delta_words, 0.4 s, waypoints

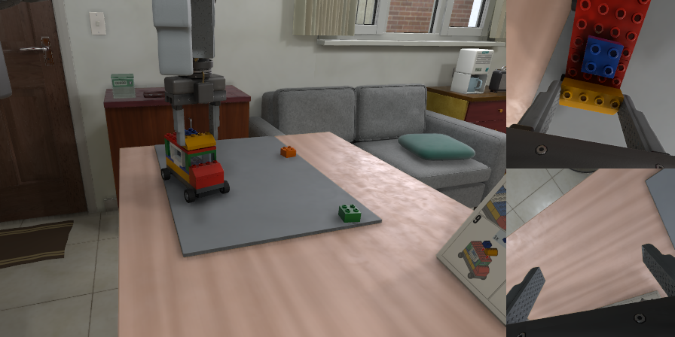R -48 22 301, 0 100 0, 2 0 100, 110. L -108 222 707, 0 100 0, 83 0 55, 62. Base. Camera 1184, 1 38 92, 100 -2 0

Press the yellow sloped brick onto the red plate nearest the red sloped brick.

R right 1 away 1 L down 14 away 3 tipleft 1 close 11 B500500500
